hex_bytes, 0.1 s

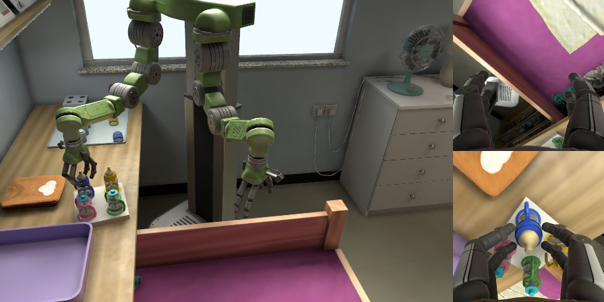R -529 866 1126, 0 100 0, 50 0 87, 43, tips 19 -30 146, 18 30 146, -18 30 146, -18 -30 146. L 114 783 928, 0 100 0, -58 0 -81, 126, tips 18 74 147, 18 -74 147, -18 -74 147, -18 74 147. Base. Camera 977, 2 54 84, 100 -3 0

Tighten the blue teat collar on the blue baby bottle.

8008008007EF7FE563A7C800800800800800800800800800800800800800800800800800800000800800800800800800800800800800800800800800800
